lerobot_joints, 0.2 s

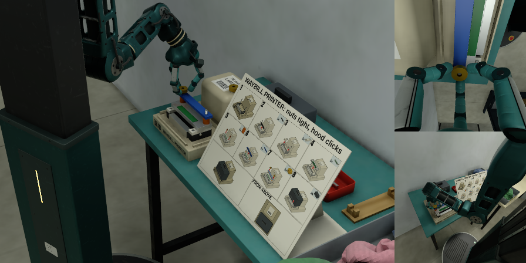R joints -8 -6 109 -33 -81 -124, 381 -18 134, -1 0 -100, -65 76 0, 29, tips 0 -24 152, 19 11 151, -20 11 152. Torso joints 828. Base. Camera -841 -956 994, 68 49 -55, 59 -81 0
{"j1.pos": -7.9, "j2.pos": -6.3, "j3.pos": 109.5, "j4.pos": -33.3, "j5.pos": -81.2, "j6.pos": -123.8, "grip.pos": 20, "thumb_x.pos": 0.0, "thumb_y.pos": -24.5, "thumb_z.pos": 151.9, "index_x.pos": 18.8, "index_y.pos": 10.9, "index_z.pos": 150.9, "middle_x.pos": -19.8, "middle_y.pos": 11.4, "middle_z.pos": 152.0, "t1.pos": 828.1, "forward.pos": 0.0, "left.pos": 0.0, "turn_left.pos": 0.0}

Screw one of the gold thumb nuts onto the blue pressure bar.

{"j1.pos": -2.7, "j2.pos": -10.0, "j3.pos": 112.8, "j4.pos": -18.5, "j5.pos": -67.5, "j6.pos": -151.4, "grip.pos": 17, "thumb_x.pos": 0.0, "thumb_y.pos": -20.5, "thumb_z.pos": 152.9, "index_x.pos": 17.8, "index_y.pos": 9.9, "index_z.pos": 152.9, "middle_x.pos": -16.8, "middle_y.pos": 9.4, "middle_z.pos": 153.0, "t1.pos": 828.1, "forward.pos": 0.0, "left.pos": 0.0, "turn_left.pos": 0.0}
